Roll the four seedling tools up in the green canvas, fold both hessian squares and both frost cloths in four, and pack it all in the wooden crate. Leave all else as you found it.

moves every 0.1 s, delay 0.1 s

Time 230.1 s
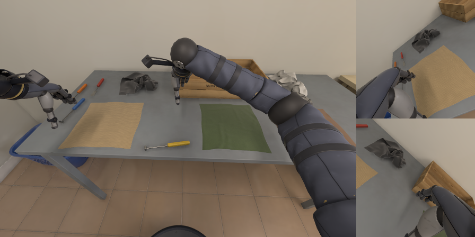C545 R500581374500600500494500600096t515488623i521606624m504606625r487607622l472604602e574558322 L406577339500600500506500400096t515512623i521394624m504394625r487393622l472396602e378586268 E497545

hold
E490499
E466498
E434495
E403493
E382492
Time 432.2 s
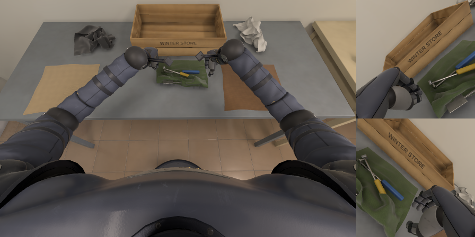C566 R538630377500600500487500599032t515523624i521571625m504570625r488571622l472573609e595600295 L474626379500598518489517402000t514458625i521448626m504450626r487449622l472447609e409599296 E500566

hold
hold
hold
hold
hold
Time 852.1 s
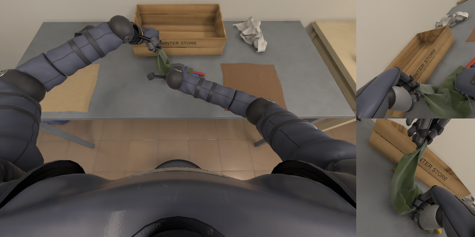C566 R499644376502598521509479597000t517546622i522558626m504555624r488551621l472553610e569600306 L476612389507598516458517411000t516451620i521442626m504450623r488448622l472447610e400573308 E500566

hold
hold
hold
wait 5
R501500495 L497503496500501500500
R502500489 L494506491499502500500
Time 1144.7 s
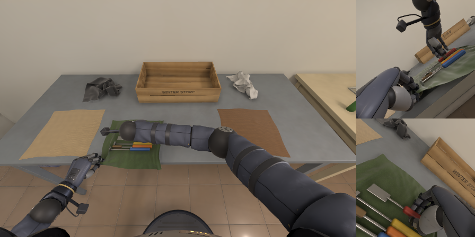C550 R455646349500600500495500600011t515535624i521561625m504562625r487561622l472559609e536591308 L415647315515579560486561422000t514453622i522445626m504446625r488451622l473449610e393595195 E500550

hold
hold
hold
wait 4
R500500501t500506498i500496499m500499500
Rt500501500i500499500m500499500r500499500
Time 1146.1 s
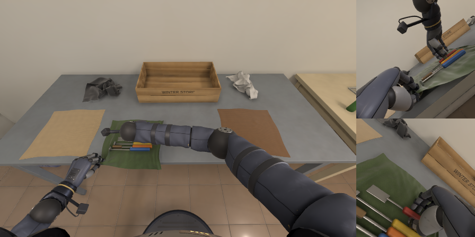C550 R455647349500600500495500600018t515531624i521564625m504565625r487564622l473562609e536591308 L415647315515579560486561422000t514453622i522445626m504446625r488451622l473449610e393595195 E500550

Rr500502500
R501497501498500500500t500495500i500503500m500503500r500504500l500507500
R501492503495500500500
R501491503491500499500t500494500i500506500m500506500r500505499l500506500
R501494502488499499500l500504500e496488506
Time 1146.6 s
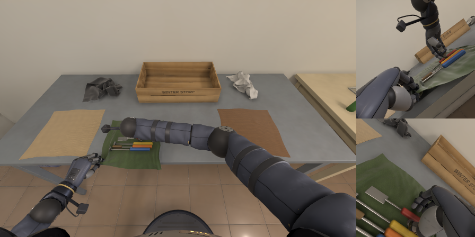C550 R455644350501600492495508600027t515525624i521568625m504568625r487569622l473571609e535589309 L415647315515579560486561422000t514453622i522445626m504446625r488451622l473449610e393595195 E500550

R502498501486499499500t500493500i500507500m500507500r500506500l500506500e496484508
R502500500485499499500e495484506
R502501498487499500500t500494500i500505500m500505500r500505500l500505500
R502501497490500500500
R502501495494500500500
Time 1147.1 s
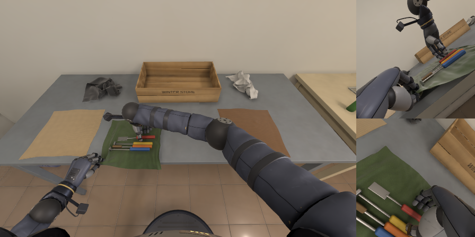C550 R456644348502595468494532595044t515517624i521576625m504577625r487577621l473579609e533583311 L415647315515579559486561422000t514453622i522445626m504446625r488451622l473449610e393595195 E500550

R501501494
R501501493499500500500e503500501
R501500492e503499502
R500500491
R500500490
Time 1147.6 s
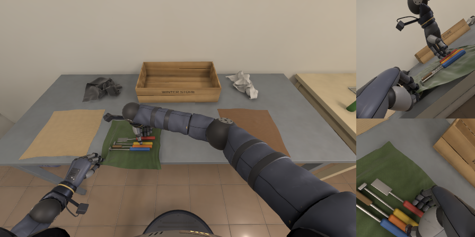C550 R456644344502594466494534594045t515517624i521577625m504577625r487577621l473579609e534584311 L415647315515579560486561422000t514453622i522445626m504446625r488451622l473449610e393595195 E500550

R500500491
R500500494
R499500496
hold
hold
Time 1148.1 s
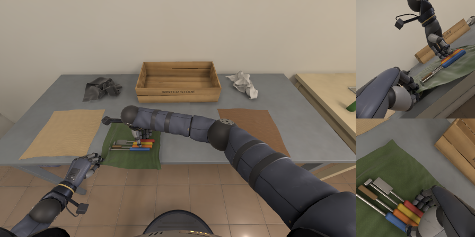C550 R456644341502594466494534594045t515517624i521577625m504577625r487577621l473579609e535585311 L415647315515579560486561422000t514453622i522445626m504446625r488451622l473449610e393595195 E500550

hold
R500493502503500500500
R500485503506500500500i500499500
R501482501509500501500
R504484497512500501500
R509487488515499501500
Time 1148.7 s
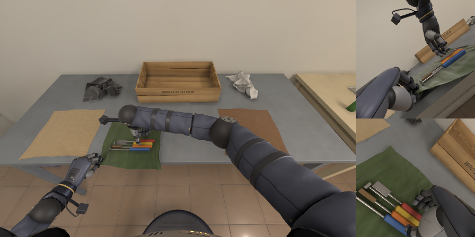C550 R457638342501597477494523597045t515516624i521577625m504577625r487577621l473579609e538583313 L415647315515579560486561422000t514453622i522445626m504446625r488451622l473449610e393595195 E500550

R513490479517498501500e521500505
R517494471518497501500e522506501
R519496467517497501500e520519494
R519497465517498502500e518528488
R519498466518498502500e513524488
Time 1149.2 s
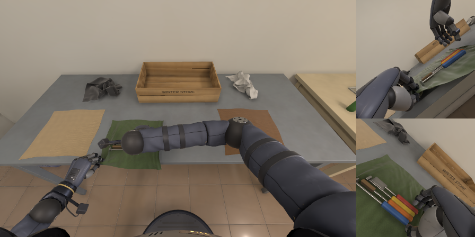C550 R464634331499600506490494599045t515516624i521576625m504577625r487577621l473579609e548587313 L415647315515579560486561422000t514453622i522445626m504446625r488451622l473449610e393595195 E500550

R517500468518498501500
R514503470517498501500
R511508473517498502500
R510512475518499502500e499522484
R509516476518499502500e501531476
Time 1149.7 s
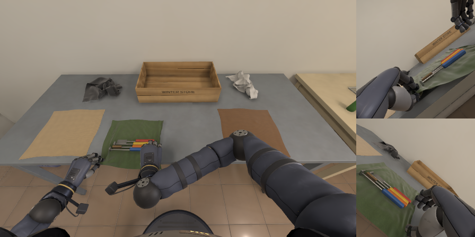C550 R473635314493590543487457589045t515516624i521576625m504577625r487577621l473579609e552599306 L415647315515579559486561422000t514453622i522445626m504446625r488451622l473449610e393595195 E500550

R508520476517499502500e504533472
R508523480515499502500e505529473
R506523485512499502500e506523476
R504518495507500501500t500501500e508517481
R502514504502500500500e510512486
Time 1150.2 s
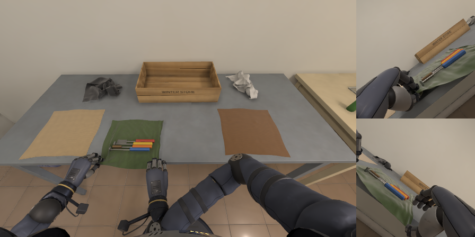C550 R476645304489575566488433574045t515516624i521576625m504577625r487577621l473579609e555613293 L415647315515579559486561422000t514453622i522445626m504446625r488451622l473449610e392595196 E500550

R501510508e510508491
R500506508e507504495
R500503505e503502497
hold
hold
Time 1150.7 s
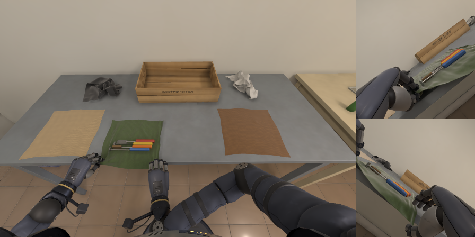C550 R477649308489574566488433573044t515517624i521576625m504577625r487577621l473579609e558615290 L415647315515579559486561422000t514453622i522445626m504446625r488451622l473449610e392595195 E500550

R499502501502500500500t500498500i500503500m500502500r500502500l500502500
R499504503503500500500t500495500i500505500m500504500r500504500l500504500e501505494
R498505506503500501500r500504500l500504500e504506492
R499505509503500501500e504504494
R499502515e505503495
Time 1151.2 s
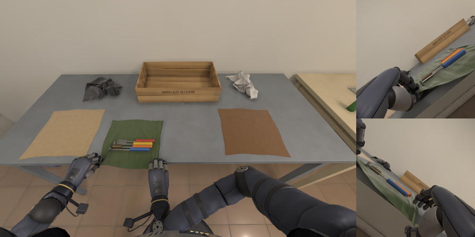C550 R476651310488571569488430570053t515513624i521581625m504581625r487581621l473583609e559617287 L415647315515579560486561422000t514453622i522445626m504446625r488451622l473449610e393595195 E500550

R498501518e507503495
R499500516e507503496
R500499510t500501500r500498500l500498500e505502497
R501498504t501508500i500497500m500498500r500494500l500494500e504503495
R501498500t500504500m500497500r500497500l500497500e504503494
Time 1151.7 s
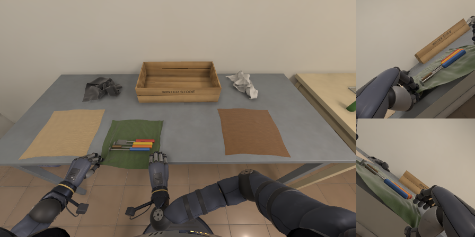C550 R475651317488571570488429570053t515513624i521581625m504581625r487581621l473582609e562619284 L415647315515579560486561422000t514453622i522445626m504446625r488451622l473449610e393595195 E500550

R501497498t500504500i500495500m500495500r500496500l500496500e502502496
R501495498i500499500m500499500r500496500l500497500e502501499
R500496497t501509499i500496499m500498499l500496500e502502497
R500496497t500505500i500493500m500493500r500495500l500496500e502503494
R501497497t500500501i500497500m500498500r500497500
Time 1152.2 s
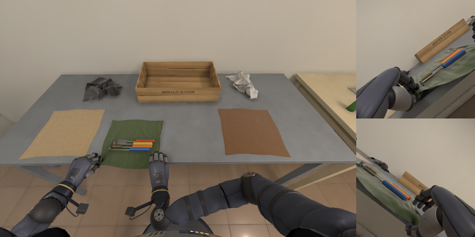C550 R476649316488571570488429570041t515520624i521576625m504577625r487574621l473576609e563620283 L415647315515579560486561422000t514453622i522445626m504446625r488451622l473449610e393595195 E500550

R501498497t500504500i500497500m500498500r500497500l500497500
R500499497t500501500i500497500m500497500r500497500l500497500
R500500497t500510500i500489500m500489500r500491500l500492500
R500500497t499510500i500489500m500489500r500489500l500489500
R500501497t500503500i500495500m500495500r500495500l500495500
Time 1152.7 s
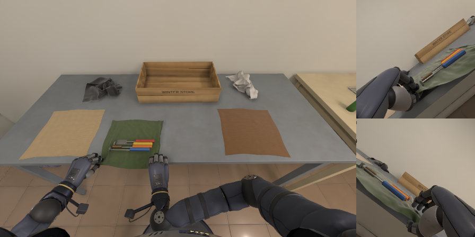C550 R476649314488571570488429570022t515528624i521565625m504566625r487565622l473568609e563621281 L415647315515579559486561422000t514453622i522445626m504446625r488451622l473449610e393595195 E500550

R500501496t500503500i500495500m500495500r500495500l500495500
R501501497t500503500i500496500m500495500r500495500l500495500e502504493
R501501498i500495500m500495500r500495500e503504493
R501501498t500504500i500495500m500495500r500495500l500494500
R500501499t500504500i500495500m500495500r500495500l500495500
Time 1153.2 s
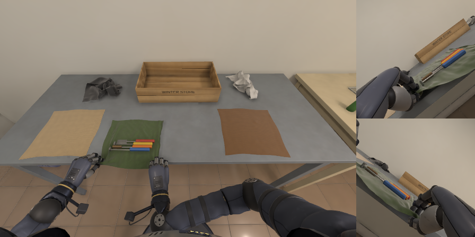C550 R476649313488571570488429570008t515534624i521557625m504558625r487556622l473559609e564622279 L415647315515579560486561422000t514453622i522445626m504446625r488451622l473449610e393595196 E500550

Rt500504500i500494500m500495500r500495500l500494500
Rt500505500i500494500m500495500r500494500l500494500
Rt500505500i500494499m500495500r500495500l500495500
Rt500505500i500494498m500494500
Rt500507500i499496499
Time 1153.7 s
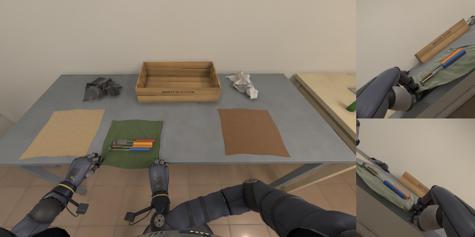C550 R476649313488571570488429570000t515538625i522552626m504551626r487548622l472550610e564622279 L415647315515579560486561422000t514453622i522445626m504446625r488451622l473449610e393595195 E500550

Rt501510497i499493498m501498499
Rt502520493i498488495m501495497
Rt503527488i498483493m501492496
Rt503527488
Rm501493496
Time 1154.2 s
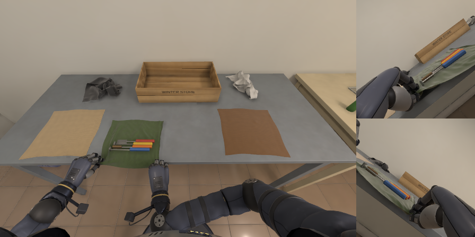C550 R476649313488571570488429570000t513540625i519551626m504548626r487547622l473549610e564622279 L415647315515579560486561422000t514453622i522445626m504446625r488451622l473449610e393595195 E500550

hold
hold
R500493502496500499500 L500494502498500501500
R500486505492500499500 L500488505494500503500
R500481509488500498500 L500484508491499503500
R500479512485500497500 L500482510489499503500
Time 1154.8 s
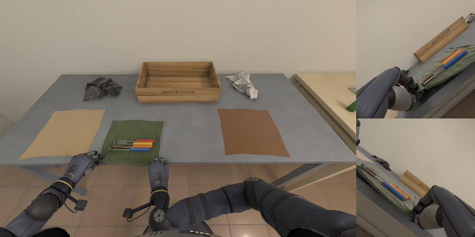C550 R476644315490578561487438577000t513539625i517551625m505548626r487547622l473549610e564621281 L415643317512584553485554417000t514453622i522445626m504446625r488451622l473449610e387591199 E500550

R500480514484500497500e499492514 L500483512488499504500
R500483515483500497500e497491514 L500486513487499504500
R500486517483500497500e496492513 L500489515487500503500
R500488519484500498500e495492513 L500491517486500503500
R500490521484500498500 L500493519486500503500
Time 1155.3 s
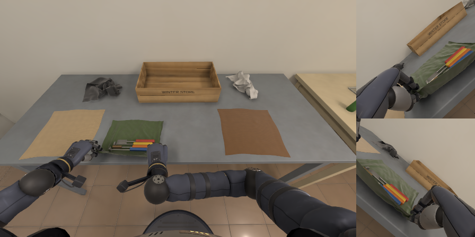C550 R476637322494593536485463592000t513539625i517551625m505549626r487547622l473549610e563617287 L415637323506594533483534407000t514453622i522445626m504446625r488451622l473449610e373580213 E500550

R501492522484500497500 L501494520486500502500
R501496519486500497500 L500496517488500502500e488473545
R500498516488500498500 L497498514490500503500e496489530
R500500514489500499500 L497500513490499502500e502508522
R501504516487500498500 L497503515487499502500m500507497e508529520
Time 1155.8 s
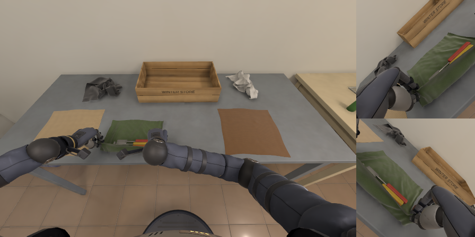C550 R476634331498600510483490598000t513540625i517551626m505549626r487547622l473549610e559613293 L414635331501600510482510402000t514453622i521445626m504445625r488451622l473449610e364566238 E500550

R501508520485500497500 L500507518485500503500
R500510520484500497500 L502509519484501503500
R501511518484500498500 L501509517484501503500
R500511513485500498500 L501509513485500503500t504482491r500501500
R500511510487500498500e492488512 L501509510487500503500
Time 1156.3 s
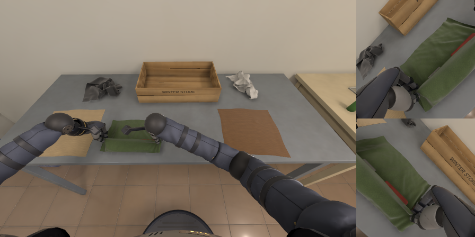C550 R477640339503598480484520597000t513540625i517551626m505549626r487547622l473549610e554609297 L414640339497598480482480404000t514453622i521445626m504446625r488451622l473449610e372585253 E500550

R500510507490500498500e497487512 L500508507490500502500
R501507506493500499500e498491508 L500506505493500501500
R500504502e499496504 L500503502497500501500
L500501500499500501500
Lt504483492
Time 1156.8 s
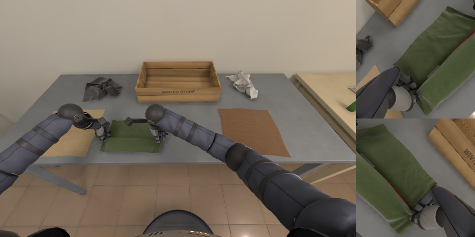C550 R477643342506594467484534593000t513540625i517551626m505549626r487547622l473549610e551604302 L414643341494594466483465408000t514453622i521445626m504446625r488452622l473449610e378591263 E500550

L500499500
R501500501499500500500 L500500500
R500503503496500499500 L500503503497500500500
R500505505494500499500e495491506 L500505505494500501500
R500504505496500499500t504520492i503488495m499496497r500502500l500502500e499490508 L500505505495500501500t503489495i499512495m501504498r500498500l500499500
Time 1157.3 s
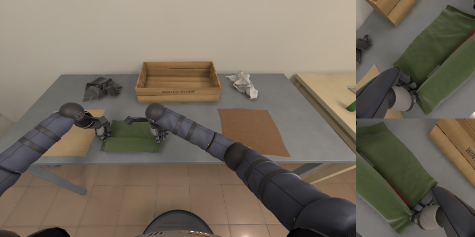C550 R477644343507592462484539591000t513540625i517551626m505549626r487547622l473549610e549602303 L414644343493592462483461409000t514452622i521445626m504446625r488452622l473449610e380592266 E500550

R501501504498500500500t503509497i503494498m499501499r500505500l499505500e501492506 L500502504t502502500i499503498m501500499r500493500l500495500
Rt502494499i502508500m499512500r500513500l499516501e502494505 Lt501513502i499495499m500494500r500488500l499489500
R501499501t501501499i500504500m500505500r500505500l500505500 L500499501500500500500t501513503i499497499m500496500r500492500l500493500
R501499501t501492499i500513498m500511500r500509500l501508499e503494505 L500499501t501519503i500490500m500490501r500491500l500492500
R501497503t500497500i500506500m500503500r500503500l501501499e504492507 L499497503500501500500t500508501i500495500m500496500r500495500l500495500
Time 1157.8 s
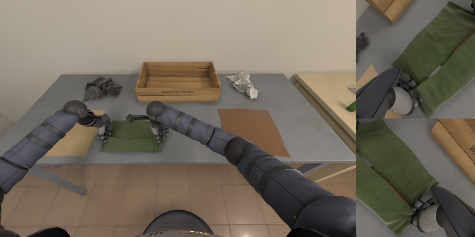C550 R477645344507591460484540590005t515537624i521557625m504557625r487557622l472560610e551599306 L414644344493591460483459410013t515467624i521440625m504439625r488440622l472439610e381592268 E500550

R503491506502496500500t500489500i500511500m500510500r500510500l500510500 L497491507501505500500t500507500i500493500m500493500r500492500l500492500
R505484509503491500500t500495500i500503500m500504500r500505500l500505500 L496485511503509500500t500501499i500498500m500497500r500496500
R505482511504486501500t500492500i500507500m500508500r500508500l500508500 L495482514505513499500t500504500i500495500m500495500r500494500l500493500
R504485513505484502500t500497500i500503500m500503500r500504500l500503500 L495484515505516498500
R501491514505484502500t500495500i500505500m500505500r500505500l500505500 L496491516505516498500t500504500i500496500m500496500r500496500l500496500
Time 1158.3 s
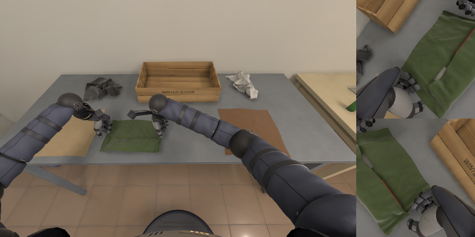C550 R479638349512594467469535588025t515527624i521567625m504567625r487567622l473569609e553595309 L411638349488593466468464412027t515474624i521432625m504432625r488431622l472429610e380590271 E500550

R499497513504484503500r500503500 L498498516504516497500t500504500i500497500m500497500r500497500l500497500
R499500513504484503500t500496500i500503500m500503500r500503500l500504500 L498500514504516497500
R499500512504483503500t500497500i500503500m500503500r500503500l500503500 L499500514504517496500t500502500i500498500m500498500r500498500l500498500
R499500511504483504500 L499500513504517496500
R499500512504483504500t500498500i500502500m500502500r500502500l500502500 L499500513504517496500t500502500i500498500m500498500r500498500l500498500
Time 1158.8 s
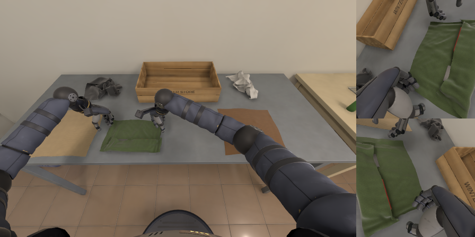C550 R479637357515597480438525574036t515522624i521573625m504573625r487573622l473575609e557592311 L410637359485597479437474426036t515478624i521428625m504428625r488427622l472425610e383590276 E500550

R500501512504483504500 L500500513504517496500
R499501512504483505500t500498500i500501500m500501500r500501500 L500501513504517496500t500502500i500498500m500498500
R500501512503483505500l500501500 L500502512504517496500m500499500
R500501511503483505500i500501500m500501500r500501500 L500502511503517495500m500499500r500499500l500499500
R499502510503483505500 L501502510503517495500
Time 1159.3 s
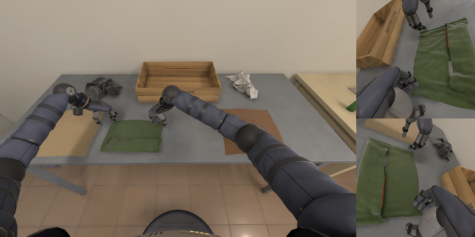C550 R478637364512599491415515551039t515519624i521574625m504574625r487575622l473577609e558591312 L410637366489599491415485450040t515481624i521426625m504426625r487425622l472423610e388590283 E500550

R499502510503483505500t500499500l500501500 L501502510503517495500t500501500m500499500
R499502510503483505500 L502503510503518495500
R500503511503483505500 L502504510503517495500
R500503510502484505500 L502504509502516496500
R500503508502486505500 L502503507501514497500
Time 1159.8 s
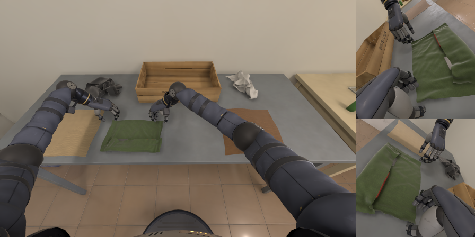C550 R477639370505600498403505525041t515519624i521575625m504575625r487575622l473578609e556590312 L411639371496600498403496477041t515481624i521425625m504425625r487425622l472423610e394588292 E500550

R500502506502489504500 L502502505501511497500
R500502504501492502500 L502502503501508498500
L501501502
R500500500500499500500
L500500499500500500500
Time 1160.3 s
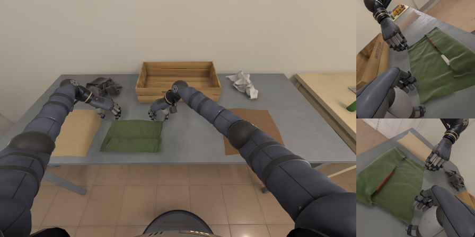C550 R477640372500600500400500509041t515519624i521575625m504575625r487575622l473578609e552588313 L412640374500600500400500492041t515481624i521425625m504425625r487425622l472423610e401585300 E500550

hold
R501501500m500499500r500499500l500499500 L500501500t501498500
R501505500500499500500t501505500i500498500m500498500 L499505501500501499500t500499500m500501500
R502511500500497501500t500503500r500498500l500498500 L498510501500503497500m500501500r500501500l500501500
R502514499500497501500t500504500i500498500m500498500l500498500 L497513500500503496500t500495500i500502500m500501500
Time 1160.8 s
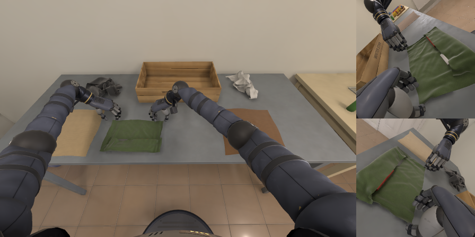C550 R477642372499600500400499507036t515522624i521573625m504573625r487574622l473577609e551589312 L412643374502600500400502494040t515480624i521425625m504425625r487425622l472423610e403584302 E500550

R503515499500497501500t500499500m500499500e499500500 L497514500500503497500t500499500i500501500m500501500
R502511499t500499500e500497501 L499511500
R501507500e500497501 L501507500t500502500
R500505500e500498501 L500505500
R500503500t500502500i500498500m500498500r500498500l500498500e501498502 Lt500499500i500502500m500502500r500503500l500502500
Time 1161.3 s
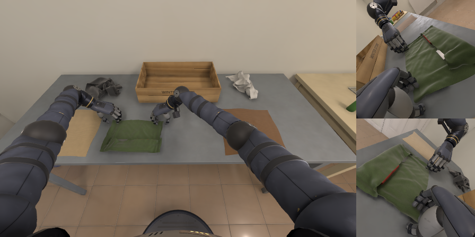C550 R478648372498600500400498505036t515521624i521572625m504572625r487573622l473575609e550588313 L411648374505600500400505497038t515479624i521427625m504426625r487426622l472424610e409580307 E500550

R499501500t500504500r500494500l500494500e501497501 L500502500500500500500t500496500m500501500
Rt501509498i500496499m500497499l500494500e500497501 Lt501490498i500504499m500502499r500504500l500504500
R498501500t501515497i500493499m500496499r500495500l500495500 L502502500t501485497i500506499m500504499
R498501500t501511498 Lt501488497r500504500l500504500
Rt501510498i500494499m500496499r500497500l500497500e501496502 L501501500t501491498i500505500m500504500
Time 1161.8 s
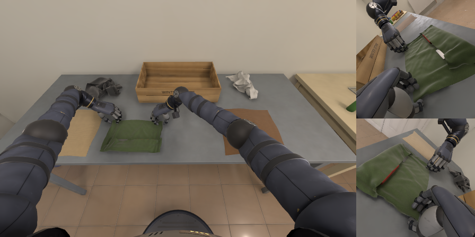C550 R477648372498600500400498504019t516533622i521566624m504568625r487566622l473568609e550587313 L411648374505600500400505497022t516468622i521432624m504430624r488430622l472428610e409580307 E500550

R499500500t501507498i500495499m500495499r500497500l500497500 L501500500t500492498i500505499m500504499r500504500l501504500
Rt500506498i500495499r500496500l500496500 L502499500i500505499m500504500r500504500l501504500
R499500500t500504499m500496500e500496502 Lt500495499i500504499m500503500r500504500l500504500
R498500500t500503500i500497500r500497500l500497500e501494503 L501500499i500503500m500503500l500503500
Rm500497500e500496502 L502500500t500497500i500503500m500503500r500503500l500503499
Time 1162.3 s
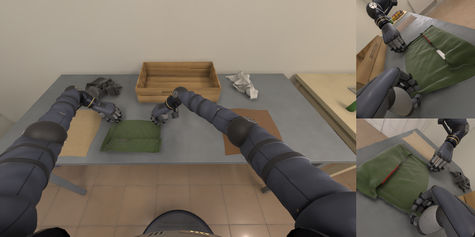C550 R477648372498600500400498505003t516542620i521559623m504562624r487561622l473564609e550585314 L412648374505600500400505497006t516458620i521439623m504436624r488436622l472434610e409581306 E500550

R499499500t500503500i500497500r500497500l500497500 L502500500t500496500i500504500m500503500r500503500l500503499
R499499500i500497500m501497500r500497500l500497500 Lt500496499l500503500
R498500500t500503499i500497499l500497500e499495502 L501500500t500496499i500504499m500503500r500503500l500503500
Rt500504499i500496499m500497500r500497500l500497500e500494503 L501500500t501496499m500503500r500503500l500503500
R499500500t500505499 L502500500i499504499
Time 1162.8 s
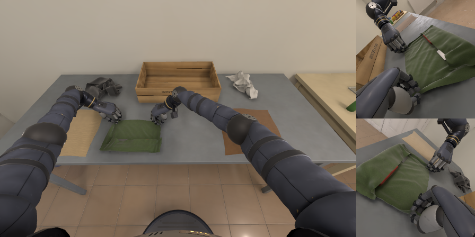C550 R476648372498600500400498505000t517544620i521557624m504557624r487557622l473559609e550582315 L413648374505600500400505497000t516455620i521442624m504441624r488441622l472439609e408582306 E500550

R499500500i500496499m500498500 Lt501495499i499505499m500502500r500502500l500502500
Ri500495499m500498500r500498500l500498500 L502500500l500502500
R499500500t500505498i499494499m500498500 Lt501494498i500506498m500502499r500502500l500502500
Rt500506498i499493498m500498500r500498500l500498500 Li500507498m500503499r500502500l500502500
Rm500498500l500498500 Lt501494498
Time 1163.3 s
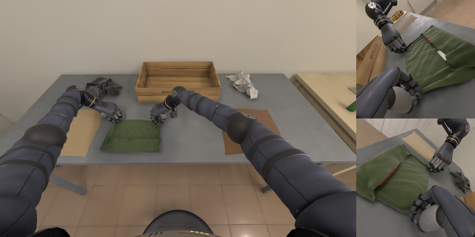C550 R475648372498600500400498504000t516545621i521556625m504555624r487554622l473556609e549582315 L414648374505600500400505497000t516455621i521442624m504442624r488444622l472442609e408583305 E500550

Rt501507498i500493498r500498500
Rt501508497m500498499 Lt501493498r500501500l500501500
Rl500499500 Li500508498
Ri500492497m500498499r500499500 Lt501493497m500502500r500501500
Lt501492497r500501500l500501500
Ri499492497 Li499509497m500503500r500502500
R500500499 L500500499l500501500
R499497499501500500500 L500497498501500500500t500491496l500501500
R499493498503500500500 L500493497503500500500m500502499
